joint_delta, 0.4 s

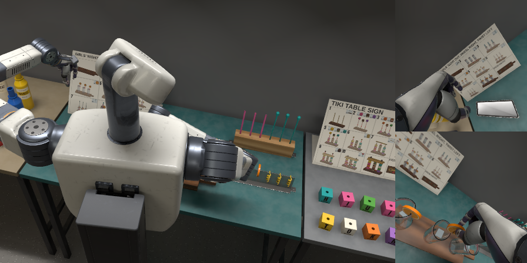R joints 39 19 -65 121 9 -111 77, 447 -35 227, 0 0 -100, 98 -19 0, 0, tips 15 40 124, 16 57 125, 7 45 63, -10 42 56, -22 42 51. L joints 89 65 -96 93 75 -48 25, 622 361 314, 0 0 -100, -99 17 0, 27, tips 15 -18 124, 15 -76 126, 7 -44 74, -10 -40 66, -21 -39 59. Torso joints 871. Base. Camera -561 -174 1281, 71 1 -71, 8 -99 7

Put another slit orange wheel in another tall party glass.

R490505493494490515504500t501509497i501492497m500500500r500500500l501500500 L500500500500500500500499t500500500i500499500m500500499r500500500l500500500 B500500500
